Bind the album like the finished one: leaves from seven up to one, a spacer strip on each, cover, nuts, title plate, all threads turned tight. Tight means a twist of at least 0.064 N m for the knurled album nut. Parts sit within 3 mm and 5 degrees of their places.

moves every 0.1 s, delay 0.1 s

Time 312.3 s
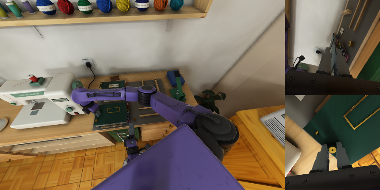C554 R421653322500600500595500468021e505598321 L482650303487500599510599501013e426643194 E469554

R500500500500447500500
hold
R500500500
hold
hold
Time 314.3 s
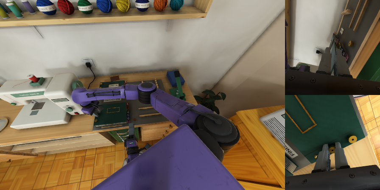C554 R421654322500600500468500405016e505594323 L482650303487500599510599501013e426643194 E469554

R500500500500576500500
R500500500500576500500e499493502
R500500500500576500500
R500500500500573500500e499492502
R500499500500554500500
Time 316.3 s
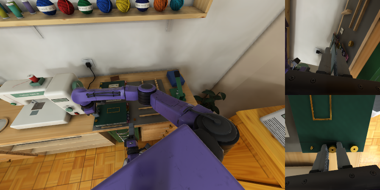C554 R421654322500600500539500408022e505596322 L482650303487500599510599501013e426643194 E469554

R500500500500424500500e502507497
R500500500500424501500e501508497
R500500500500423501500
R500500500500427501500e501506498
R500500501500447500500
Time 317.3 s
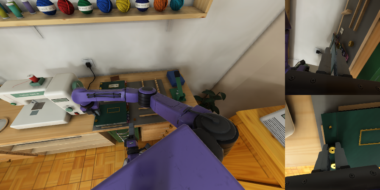C554 R421654322500600500599500514016e505599320 L482650303487500599510599501013e426643194 E469554

R500500500500575499500e501495502
R500500500500576499500e500496501
R500500500500576499500
R500500500500576500500e500494503
R500499500500576500500e500494503
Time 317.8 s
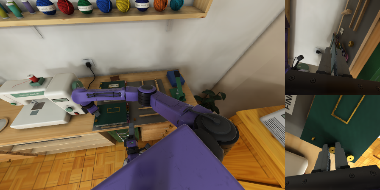C554 R421654322500600500565500424016e505597321 L482650303487500599510599501013e426643194 E469554

R500499500500576500500
R500499500500576499500e499495501
R500499500500577500500
R500499500500577500500e498494502
R500499500500577500500
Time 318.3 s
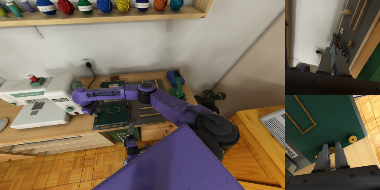C554 R421654322500600500467500406016e505594322 L482650303487500599510599501013e426643194 E469554

R500499500500576500500e498493502
R500499500500576500500
R500499500500576500500e499492502
R500499500500572500500
R500499500500553500500
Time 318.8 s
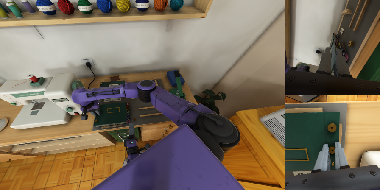C554 R421654322500600500402500481016e505591323 L482650303487500599510599501013e426643194 E469554

R500499500500527500510
R500499500500490500505e499504499
R500499500500459500500
R500499500500438500500e502509498
R500499500500429500500
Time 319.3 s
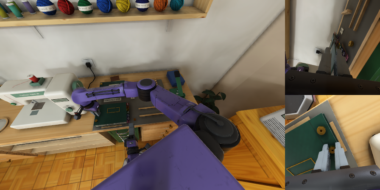C554 R421654322500600500400500508016e505590324 L482650303487500599510599501013e426643194 E469554

R500500500500425500500e501510497
R500500500500424500500
R500501500500424500500e501510497
R500500500500424500500
R501501500500424500500e500510496
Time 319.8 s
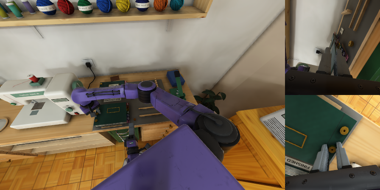C554 R421653322500600500440500420021e505593323 L482650303487500599510599501013e426643194 E469554

R500500500500424500500
R501500500500424500500e501508497
R500500500500424500500e501507497
R500500500500424500500e501508497
R500500500500424501500
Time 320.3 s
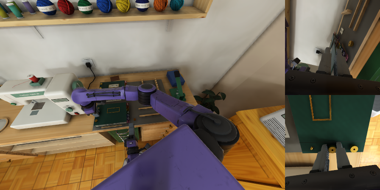C554 R421654322500600500538500408021e505596322 L482650303487500599510599501013e426643194 E469554

R500500500500424501500e501508497
R500500500500423501500
R500500500500423500500e500507496
R500500500500427500500
R500500500500447500500
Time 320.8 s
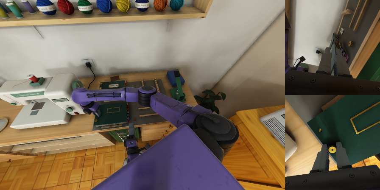C554 R421654322500600500599500487021e505599321 L482650303487500599510599501013e426643194 E469554

hold
hold
hold
hold
hold
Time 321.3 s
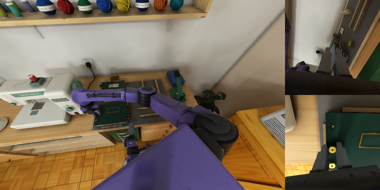C554 R421653322500600500594500533021e505599320 L482650303487500599510599501013e426643194 E469554

R500500500500523500488e500501499
R500500500500546500500
R500500500500565500500e500498501
R500500500500572500500
R500500500500575499500e500495502
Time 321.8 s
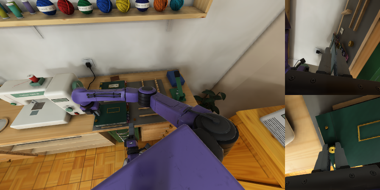C554 R421654322500600500600500496016e505599321 L482650303487500599510599501013e426643194 E469554

R500500500500576499500e500495502
R500500500500576499500
R500500500500576500500e500494503
R500500500500576500500e500495502
R500500500500577500500
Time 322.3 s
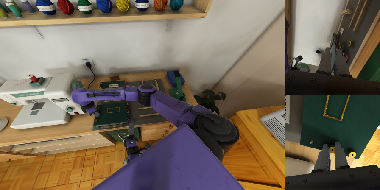C554 R421654322500600500548500412016e505596322 L482650303487500599510599501013e426643194 E469554

R500500500500577499500e500495501
R500499500500576499500
R500499500500576500500e500494503
R500499500500576500500
R500499500500576500500e501492503
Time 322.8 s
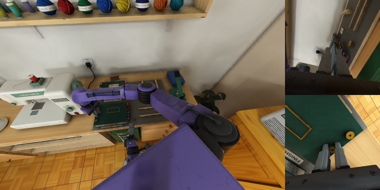C554 R421654322500600500448500415016e505594322 L482650303487500599510599501013e426643194 E469554

R500499500500576500500
R500499500500576500500e500493502
R500499500500573500500
R500499500500554500500
R500499500500527500510
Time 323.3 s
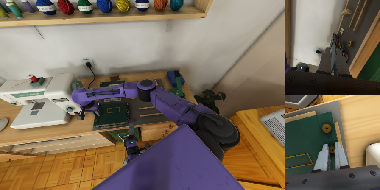C554 R421654322500600500400500502016e505590324 L482650303487500599510599501013e426643193 E469554

R500499500500490500506e499504499
R500499500500459500500
R501501499500438500500e501510498
R500500500500429500500
R500500500500425500500e501510497
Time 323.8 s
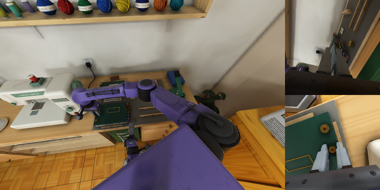C554 R421653322500600500400500491022e505591324 L482650303487500599510599501013e426643194 E469554

R500500500500424500500
R500500499500424500500e501511496
R500500500500424500500
R500500500500424500500e501509496
R500500500500424501500
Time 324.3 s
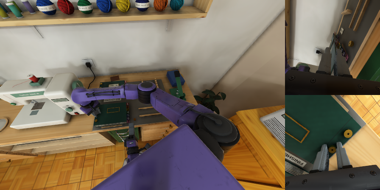C554 R421653322500600500457500410022e505594322 L482650303487500599510599501013e426643194 E469554

R500501500500424501500e500509497
R501500500500424500500
R501500500500423500500e500507497
R500500500500423500500
R500500500500424501500e500508497
